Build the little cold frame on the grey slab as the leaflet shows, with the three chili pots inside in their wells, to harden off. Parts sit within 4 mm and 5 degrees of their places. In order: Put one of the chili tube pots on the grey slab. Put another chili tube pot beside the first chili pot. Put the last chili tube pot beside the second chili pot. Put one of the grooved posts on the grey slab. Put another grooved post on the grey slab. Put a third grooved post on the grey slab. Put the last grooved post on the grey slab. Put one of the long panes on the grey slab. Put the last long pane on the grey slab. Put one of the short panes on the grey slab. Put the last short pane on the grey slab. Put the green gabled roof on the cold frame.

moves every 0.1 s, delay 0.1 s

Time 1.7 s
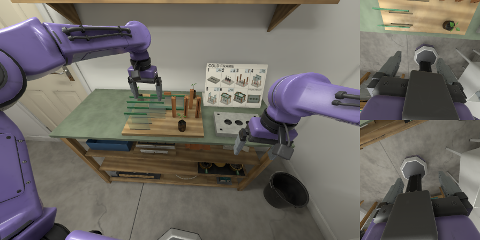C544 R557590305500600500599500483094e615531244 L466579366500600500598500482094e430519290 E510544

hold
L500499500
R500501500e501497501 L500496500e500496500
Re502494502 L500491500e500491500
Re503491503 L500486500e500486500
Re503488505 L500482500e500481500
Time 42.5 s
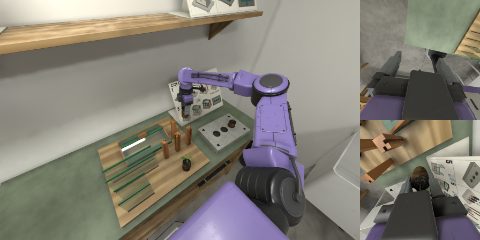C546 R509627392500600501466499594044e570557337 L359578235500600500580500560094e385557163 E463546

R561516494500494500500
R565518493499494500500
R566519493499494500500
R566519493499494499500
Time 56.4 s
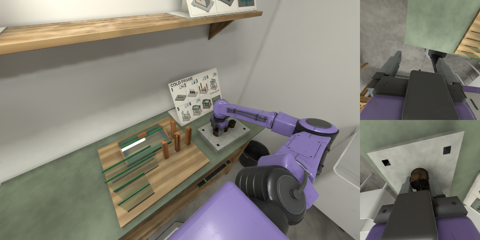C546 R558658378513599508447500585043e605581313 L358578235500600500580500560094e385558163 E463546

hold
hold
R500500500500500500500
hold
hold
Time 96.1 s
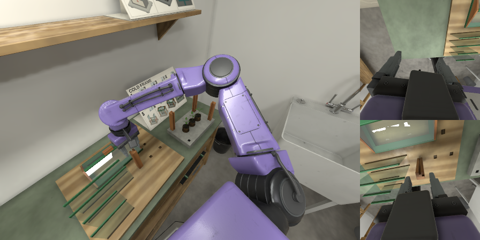C546 R447623325500600499562501579048e527542333 L359578235500600500580500560094e385558163 E463546

R500537501e491516505
R500543501e491521507
R500541500e491521506
R500534500e493518505
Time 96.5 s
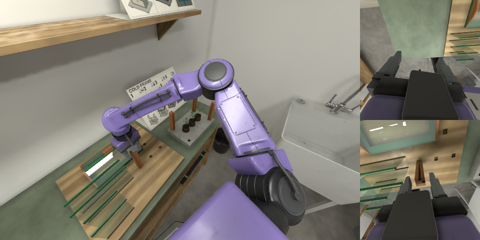C546 R447632325501600500561499579048e524546335 L359578235500600500580500560094e385558163 E463546

R501523500e495512503
R501514500
hold
R500503500
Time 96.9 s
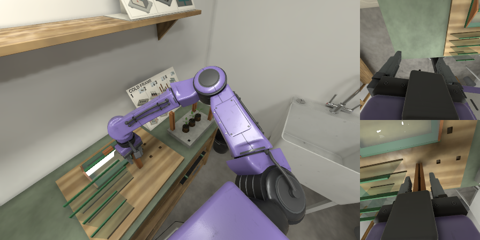C546 R447641325501600500561499579048e522551336 L359578235500600500580500560094e385558163 E463546

hold
R500500500500500500460
R500500500500500500460
R500500500500500500466
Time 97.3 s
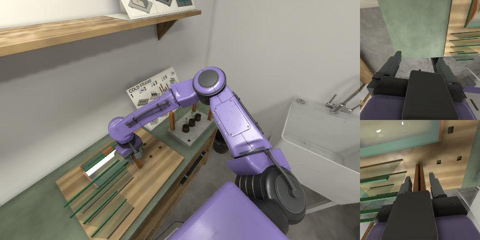C546 R447642325501600500561500579034e522551336 L359578235500600500580500560094e385558163 E463546

hold
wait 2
R500491500
R501481500
R505468503
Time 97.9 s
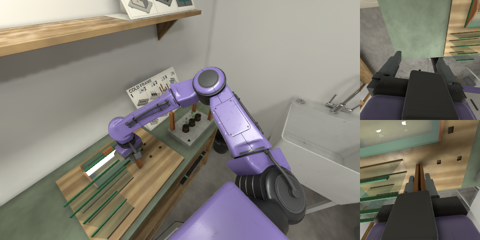C546 R447641325501600500561500579027e522551336 L359578235500600500580500560094e385558163 E463546

R512462506e521482499
R527466516e535485503
R542476525500501500500e549491507
R554486532e558497508
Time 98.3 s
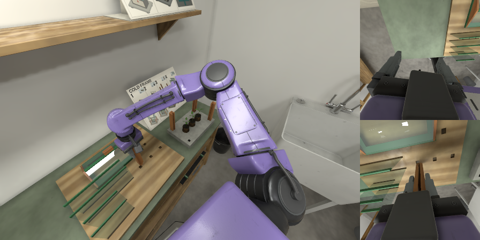C546 R450631327500600500561500579027e528546336 L359578235500600500580500560094e385558163 E463546

R560492535500502500500e563501506
R562495536e564506503
R562496536500502499500e564510500
R562496536e563513497
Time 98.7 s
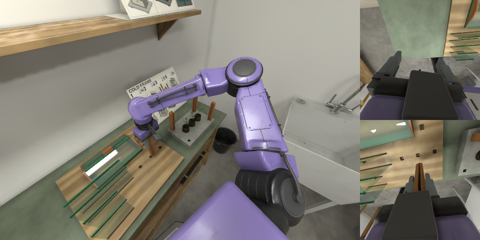C546 R467627337499600500562500578027e547545337 L359578235500600500580500560094e385558163 E463546

R562496536e562516493
R563497536499501499500e560519490
R563497536499502499500e557523487
R563497536
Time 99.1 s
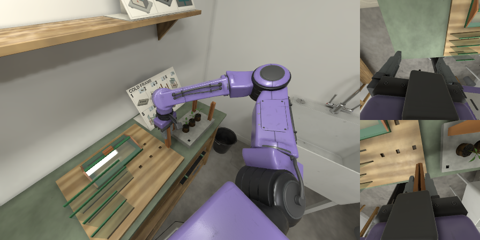C546 R486626349500600500563500577027e567550336 L359578235500600500580500560094e385558163 E463546

R562498536500502499500
R556505532
R548514528
R533522519
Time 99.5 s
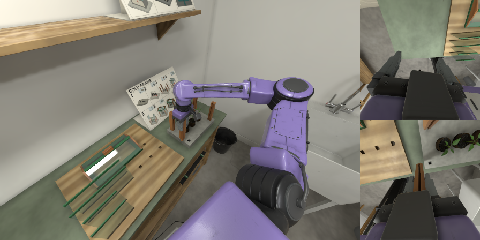C546 R505625359499600500565501576027e583558331 L359578235500600500580500560094e385558163 E463546

R519525511
R508519505
hold
hold
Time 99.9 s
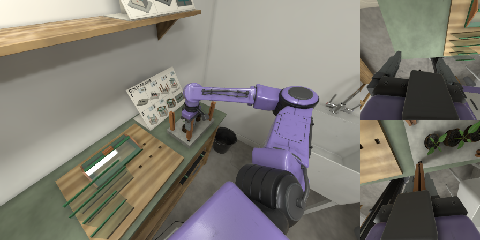C546 R513631364500600500565500576027e588563329 L359578235500600500580500560094e385558163 E463546

hold
hold
R500501500
R500502500500501500500
R500504500
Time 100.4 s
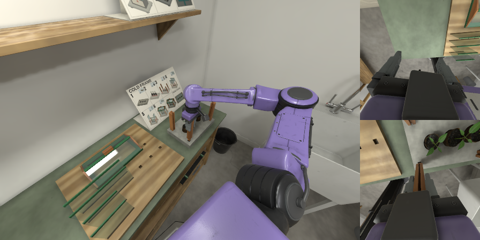C546 R514632364500600500565500576027e588563329 L359578235500600500580500560094e385558163 E463546

R500505500
R500507500
R501507500
R500508500
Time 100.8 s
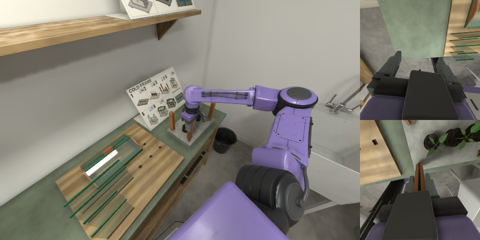C546 R514634364500600500566500575027e588563329 L359578235500600500580500560094e385558163 E463546

R500508500
R500508500
R500508500
R500508500
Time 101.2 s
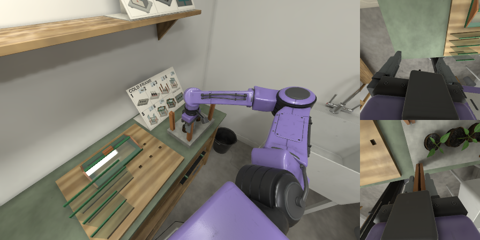C546 R514636364500600500566500575027e587563329 L359578235500600500580500560094e385558163 E463546

R500508500
R501507500
R500507500
hold
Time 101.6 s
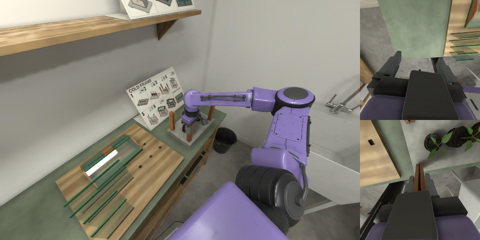C546 R514639364500600500566500575027e587564330 L359578235500600500580500560094e385558163 E463546

hold
hold
hold
R500500501
hold
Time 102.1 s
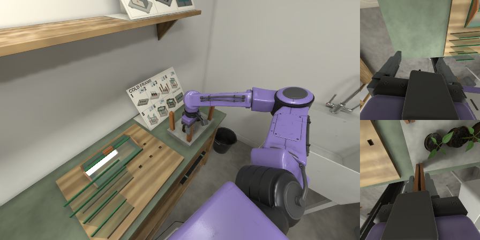C546 R514640365501600500566500575027e587564330 L359578235500600500580500560094e385558163 E463546

hold
hold
R500500500
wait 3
R500500500500500500515
hold
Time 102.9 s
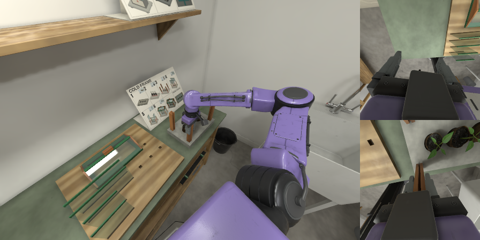C546 R514639364500600500566500575027e587564330 L359578235500600500580500560094e385558163 E463546

hold
hold
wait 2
R500490500
R500478500
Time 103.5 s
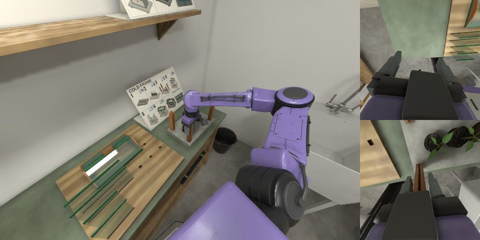C546 R514639364501600500566500575042e587563330 L359578235500600500580500560094e385558163 E463546

R500461499
R498451497500499500500
R487453488500493500500
R475463478500487500497
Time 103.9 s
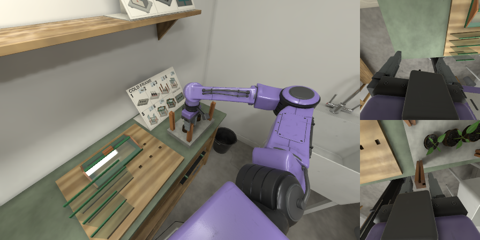C546 R513628364500600500565500576042e588562328 L359578235500600500580500560094e385558163 E463546

R464478469500481500500
R458491464500478500500e473481511
R455499461500476500500e468482513
R454504460499476500500e464484514
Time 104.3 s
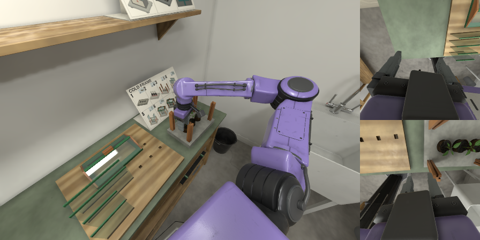C546 R502621355500600501549499587039e583555330 L359578235500600500580500560094e385558163 E463546

R453505460499475500500e460484514
R453506460499475501497
R453505459499475501500
R453505459500475501500
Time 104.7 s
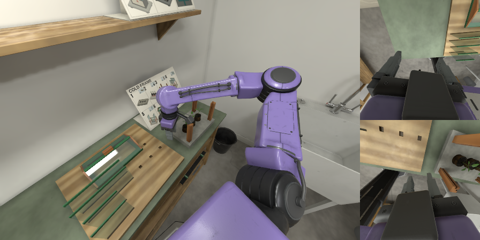C546 R488622343501600500524500597036e571550334 L359578235500600500580500560094e385558163 E463546

R453505459500476501500e451491508
R453506459500476501500e448494506
R453506460499476501500e448498505
R453506460499475501496e447499502
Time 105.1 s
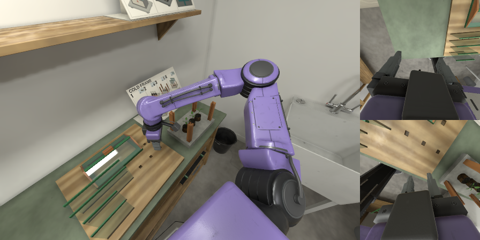C546 R473624330501600501498499600036e556546337 L359578235500600500580500560094e385558163 E463546

R453505460499475501500e446501499
R452505460500475501500e446503497
R452505459500475501500e445505494
R452505459500475501500e446507491
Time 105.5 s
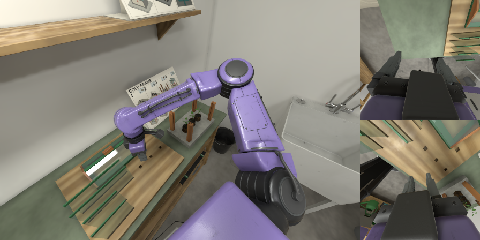C546 R459625318501600500472500596032e538546337 L359578235500600500580500560094e385558163 E463546

R453505459500476501500e446509488
R453505460499476501497e448511486
R453505460499476501500e448513483
R453505460499475501497e449515480
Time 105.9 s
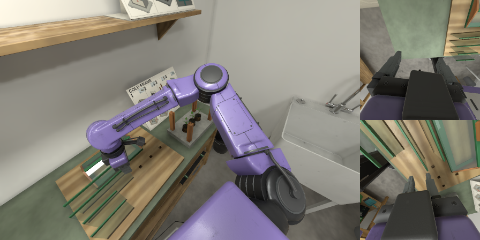C546 R444627305501600500448500585029e521548334 L359578235500600500580500560094e385558163 E463546

R454505461500476501500e452516478
R457505463500477501500e456516477
R464504469500481501500e464514479
R472503477500486501500
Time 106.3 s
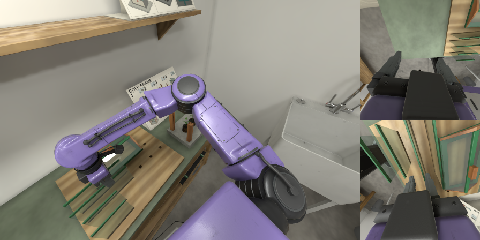C546 R430628294501600500428501569028e506553328 L359578235500600500580500560094e385558163 E463546

R483502486500491501500
hold
hold
hold
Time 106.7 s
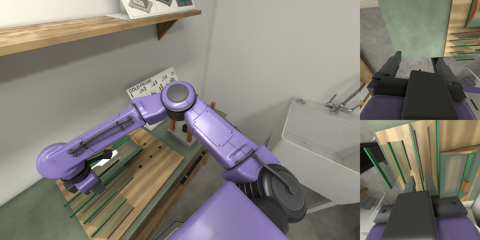C546 R424629289500600500421500561028e499555323 L359578235500600500580500560094e385558163 E463546

hold
hold
R499511500
R499524501
R499538501e494521501
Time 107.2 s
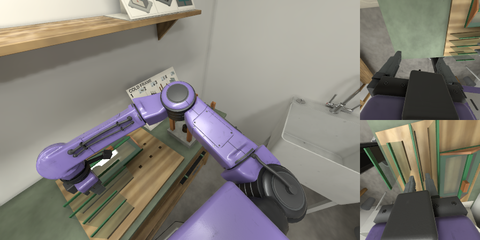C546 R424630289500600500421500561028e499556323 L359578235500600500580500560094e385558163 E463546

R500545501e493526501
R500543501e494526501
R500536500
R500525500
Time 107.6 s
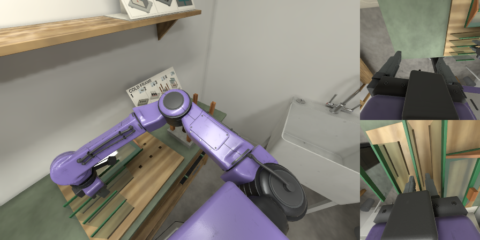C546 R424642289500600500421500561028e496563323 L359578235500600500580500560094e385558163 E463546

R500515500
hold
hold
hold
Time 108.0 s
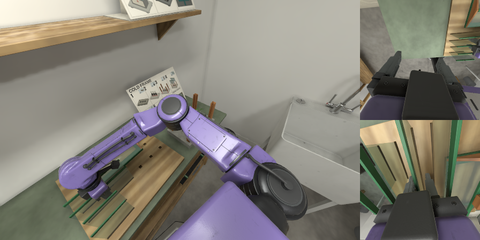C546 R424649289500600500421500561028e495566323 L359578235500600500580500560094e385558163 E463546

R500500500500500500472
hold
hold
hold
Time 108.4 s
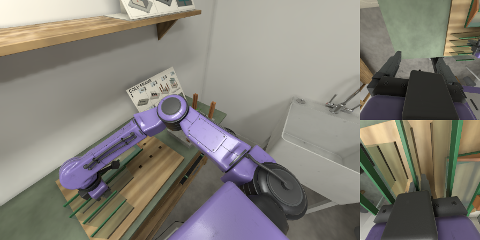C546 R424649289500600500421500561008e495566323 L359578235500600500580500560094e385558163 E463546

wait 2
R500490500
R501480501
R503466504
R508457510e515477508
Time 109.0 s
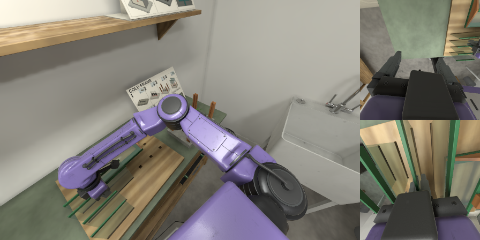C546 R424647289500600500421500561008e496565323 L359578235500600500580500560094e385558163 E463546

R517456524e526476516
R526459537500501500500e537479523
R534464548e546482527
R538467553
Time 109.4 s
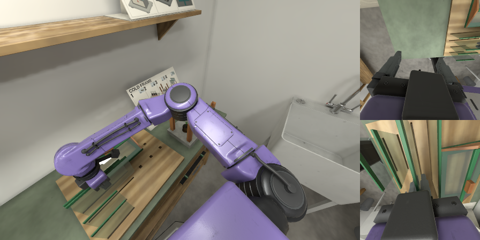C546 R428634295500600500421500561008e503558327 L359578235500600500580500560094e385558163 E463546

R539469555
R540470556500501499500e553488520
R540470556e552491517
R540470556e552493514
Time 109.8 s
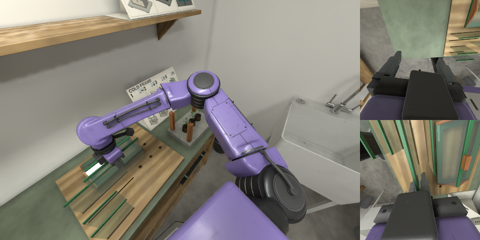C546 R439624311499600500421500562008e519553335 L359578235500600500580500560094e385558163 E463546

R540470556e550495511
R540471557500501500500
R540471557
R540471556
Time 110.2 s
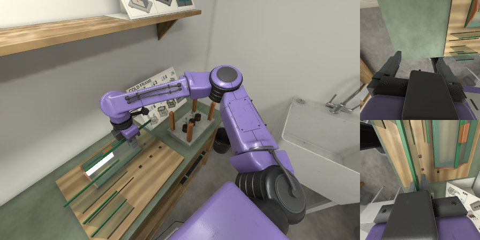C546 R451615329499600500422500563008e535551339 L359578235500600500580500560094e385558163 E463546

R540470556500501499500e539499501
R539470556
R540473557
R541476559501501500500
